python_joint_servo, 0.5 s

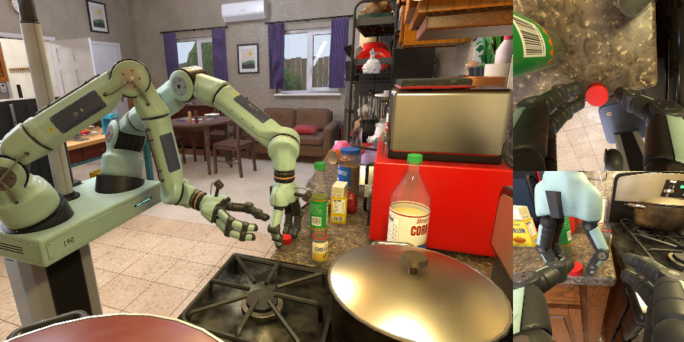R joints -49 67 -15 119 67 -83 107, 650 62 78, 97 0 -26, 0 -100 0, 79, tips 0 -52 177, 15 50 178, -15 50 178. L joints -24 63 -28 69 -11 65 68, 720 118 22, 0 0 -100, -18 -98 0, 50, tips 0 37 176, 15 -35 178, -15 -35 178. Torso joints 584. Camera 985 -756 497, -36 89 -28, 93 36 -3
right.servo_j([-0.851, 1.165, -0.259, 2.083, 1.173, -1.450, 1.867])
right.gripper.move(0.079)
right.move_thumb(0.000, -0.052, 0.177)
right.move_index(0.015, 0.050, 0.178)
right.move_middle(-0.015, 0.050, 0.178)
left.servo_j([-0.412, 1.095, -0.489, 1.198, -0.199, 1.126, 1.181])
left.gripper.move(0.050)
left.move_thumb(0.000, 0.037, 0.176)
left.move_index(0.015, -0.035, 0.178)
left.move_middle(-0.015, -0.035, 0.178)
torso.move(0.584)

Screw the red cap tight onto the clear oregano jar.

left.servo_j([-0.412, 1.094, -0.488, 1.198, -0.199, 1.127, 1.180])
left.gripper.move(0.040)
left.move_thumb(0.000, 0.031, 0.176)
left.move_index(0.015, -0.029, 0.178)
left.move_middle(-0.015, -0.029, 0.178)
